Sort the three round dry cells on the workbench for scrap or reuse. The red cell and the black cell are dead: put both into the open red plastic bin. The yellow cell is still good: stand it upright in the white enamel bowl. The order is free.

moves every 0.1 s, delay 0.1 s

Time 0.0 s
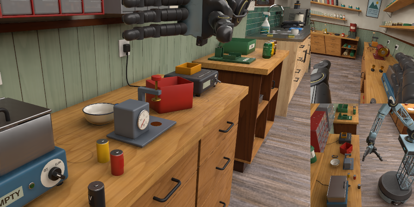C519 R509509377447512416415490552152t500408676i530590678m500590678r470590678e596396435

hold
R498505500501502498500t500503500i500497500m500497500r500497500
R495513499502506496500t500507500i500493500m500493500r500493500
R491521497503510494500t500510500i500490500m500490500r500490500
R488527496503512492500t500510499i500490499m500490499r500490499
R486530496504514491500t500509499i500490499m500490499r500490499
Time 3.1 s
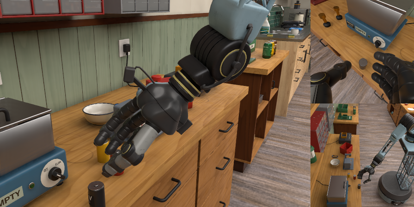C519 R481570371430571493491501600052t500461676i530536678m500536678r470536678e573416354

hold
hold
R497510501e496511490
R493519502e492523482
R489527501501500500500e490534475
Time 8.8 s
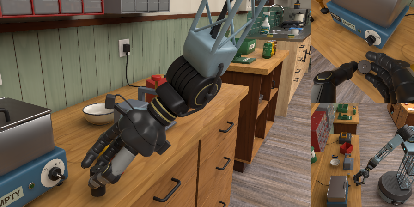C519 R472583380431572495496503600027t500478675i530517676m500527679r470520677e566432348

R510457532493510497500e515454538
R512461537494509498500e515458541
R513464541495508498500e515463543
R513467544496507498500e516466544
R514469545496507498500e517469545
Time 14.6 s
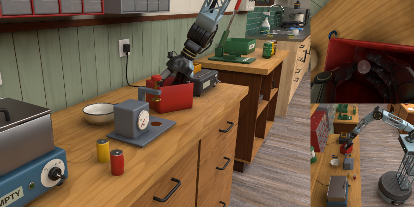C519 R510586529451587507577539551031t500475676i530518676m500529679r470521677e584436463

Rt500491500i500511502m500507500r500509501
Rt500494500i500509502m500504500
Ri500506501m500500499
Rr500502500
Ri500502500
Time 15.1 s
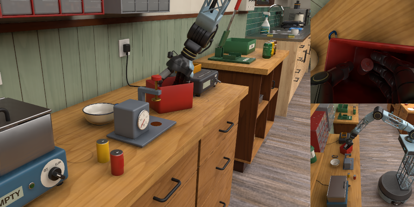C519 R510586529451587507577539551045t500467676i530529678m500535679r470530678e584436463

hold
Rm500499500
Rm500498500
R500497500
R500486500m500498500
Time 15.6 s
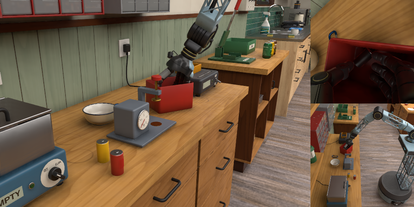C519 R510586529451587507577539551043t500467676i530531678m500533678r470531678e584436463

R500471499
R500457498e502472482
R499450495e502467476
R495448490501499500500e503465474
R494449484501498499500
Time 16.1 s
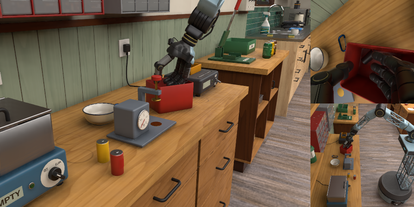C519 R510567528451587507577539551042t500467676i530531678m500531678r470531678e586421453

R492452477502497499500
R489456470503496500500
R486462464504496500500
R484467460504496499500
R482473456505495499500
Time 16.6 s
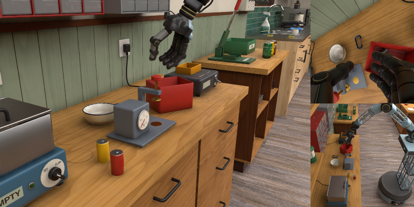C519 R505545516450586509574537557041t500467676i530531678m500531678r470531678e589407441

R482477454505495500500e501480463
R483483451505495500500e501483464
R483488449505495500500
R483494448506494500500
R485499448506494500500
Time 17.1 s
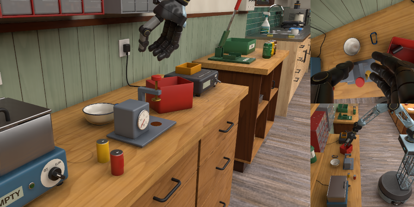C519 R496534491450585513568531566041t500467676i530531678m500531678r470531678e590396422

R488505448507495500500
R489508450506495501500
R493508463505496501500
R497506479
R498504486501498501500e505499511
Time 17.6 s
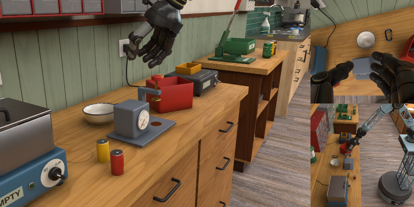C519 R490537465447583518561522576041t500467676i530531678m500531678r470531678e593391417

R499505486501498500500e507500519
R500506486502499499500e511502530
R498504487502499500500
R498504487501498501500e507503523
R497509476503497502500e502506520
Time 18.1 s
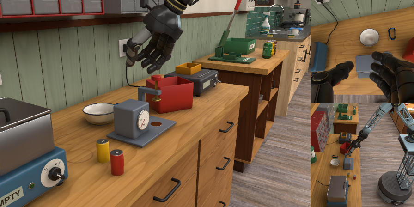C519 R489539459448583519560520577041t500467676i530531678m500531678r470531678e597392427

R496516462505496502500e497512521
R494521453506495502500e491517517
R495523451506495502500
R496525451506495502500
R498527452507496502500
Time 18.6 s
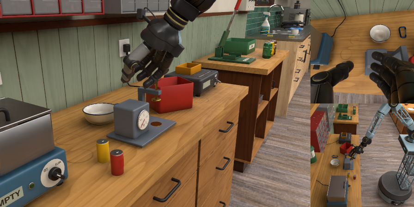C519 R487547440444580523554514583041t500467676i530531678m500531678r470531678e593398434

R498529453507496502500
R499530453506495502500
R500530455506495502500
R500530457506496502500
R500526461506497502500
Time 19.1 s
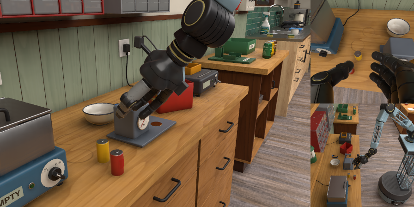C519 R486562415440575527546506588041t500467676i530531678m500531678r470531678e579411429

R500520470505498501500
R500512481503498501500
R500505492
hold
hold
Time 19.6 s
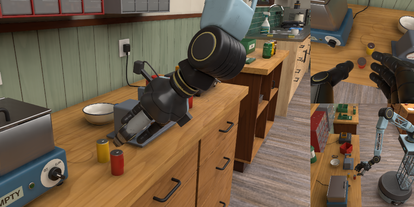C519 R486571402437572530543500590041t500467676i530531678m500531678r470531678e570420421

hold
R497509502t500497499i500503500m500503500r500503500
R493518504t500494499i500506500m500506500r500506500
R490525505t500495500i500505500m500505500
R488526506
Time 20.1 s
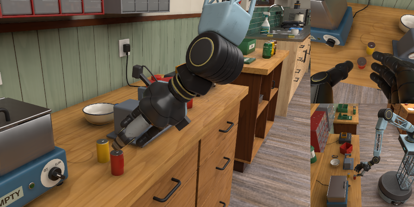C519 R484575402437572530543500590046t500464676i530534678m500534678r470534678e568424422

R490524505
R491520505
R493515503
R496510502
R498504501
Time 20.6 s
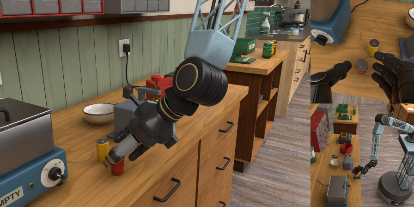C519 R479587405437572530543500590052t500461676i530537678m500537678r470537678e563435423

R500501500
hold
hold
Rt500502500i500498500m500498500r500498500
Rt500506500i500495500m500495500r500495500
Rt500509500i500492500m500491500r500492500
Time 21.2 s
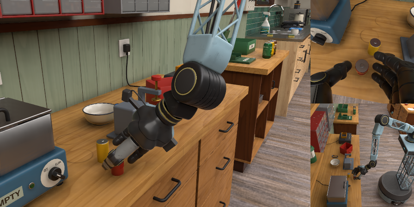C519 R479588405437572530543500590050t500462676i530536678m500536678r470536678e562436423

Rt500511500i500490500m500489500r500490500
Rt500512500i500489500m500489500r500489500
Rt500512500i500488500m500489500r500488500
Rt500502499i500501500m500500499r500500499
Rt500506497i500501499m500496498r500501499
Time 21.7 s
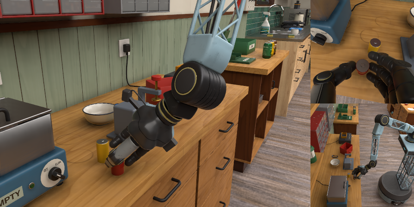C519 R479588405437572530543500591028t500474677i530521678m500525679r470521678e562436423

Rt500511494i500500498m500493496r500500498
Rt500512495i500496498m500491497r500497499
Rt500512496i500495499m500488497r500495499
Rt500510497
Rm500486497
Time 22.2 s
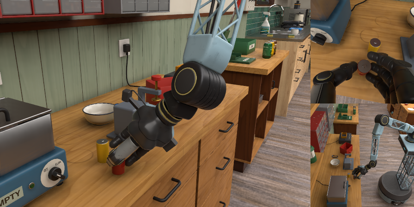C519 R479588405437572530543500590027t500478674i530519676m500528678r470520676e562436423

Rm500484496r500497499
Rt500510497i500499500
R500497501499500499500
R500484501496502499500
R500468504493504498500
R502456514490506497500
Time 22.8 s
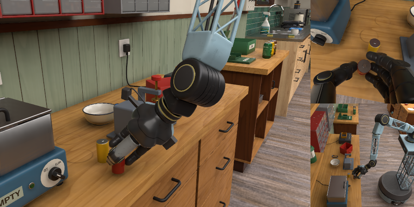C519 R479584405438573528544503590027t500477675i530517676m500528679r470519676e566430425

R504451525489506497500
R505452534489506497500
R506455538490506498500
R507459542492505498500
R508462545493504498500
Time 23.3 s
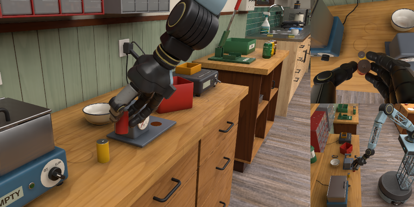C519 R481563418444580521554516583027t500477675i530517676m500528679r470519676e580412431

R508464548493504498500
R508468547494504499500i500499500m500483495
R506476537495503499500
R505484527497502499500
R504488520498502499500e506491491
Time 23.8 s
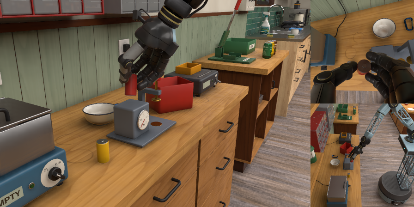C519 R485546441447583515560524577027t500477675i530517676m500528679r470519676e593397431

R504489520498502500500e508494504
R505489522498502500500e513497519
R505489522498502499500e518501532
R505491522498502499500e521505539
R505491522497501500500e521506539
